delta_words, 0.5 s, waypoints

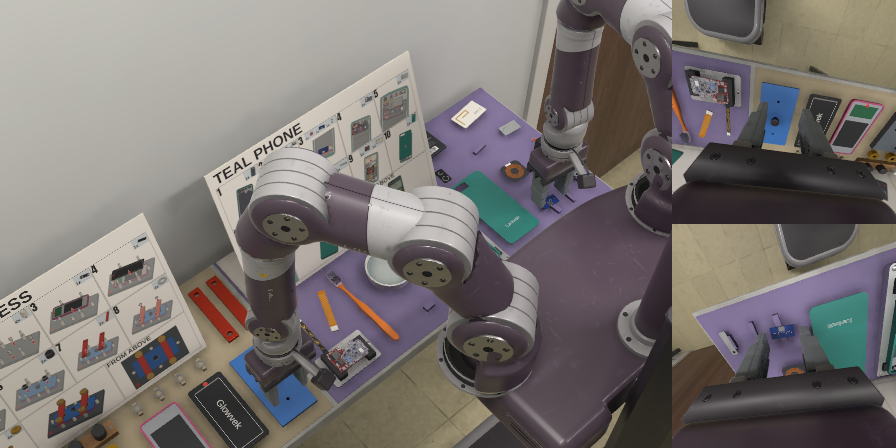R 337 1362 1050, 0 100 0, -85 0 -53, 44. L -132 1309 645, 0 100 0, -78 0 -63, 45. Base. Camera 1401, -3 81 59, 100 4 0

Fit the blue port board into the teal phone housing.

R right 7 down 6 near 9 cw 1 L right 0 B500500500
